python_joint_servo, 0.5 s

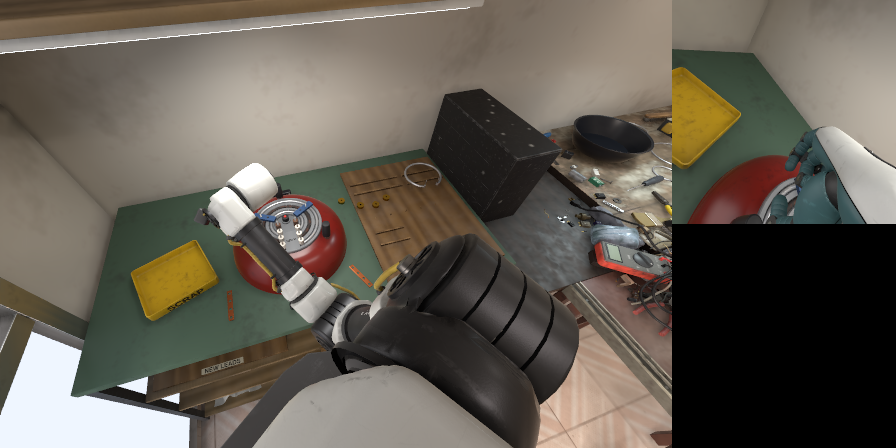R joints 17 4 107 0 -86 9, 511 -259 173, 1 3 -100, 99 -14 1, 17, tips 17 24 106, 17 69 108, 6 43 74, -10 40 66, -21 39 60. Torso joints 455. Base. Head -51 51. Camera 39 -63 732, 40 -49 -78, -78 -63 0
arm.servo_j([0.295, 0.070, 1.867, 0.001, -1.508, 0.157])
arm.gripper.move(0.017)
arm.move_thumb(0.017, 0.024, 0.106)
arm.move_index(0.017, 0.069, 0.108)
arm.move_middle(0.006, 0.043, 0.074)
arm.move_ring(-0.010, 0.040, 0.066)
arm.move_little(-0.021, 0.039, 0.060)
torso.move(0.455)
base.move(0.000, 0.000, 0.000)
head.move(-0.890, 0.888)

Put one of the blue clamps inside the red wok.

arm.servo_j([0.376, 0.094, 1.701, -0.215, -1.503, 0.493])
arm.move_index(0.017, 0.068, 0.108)
arm.move_middle(0.006, 0.044, 0.073)
arm.move_little(-0.021, 0.039, 0.059)
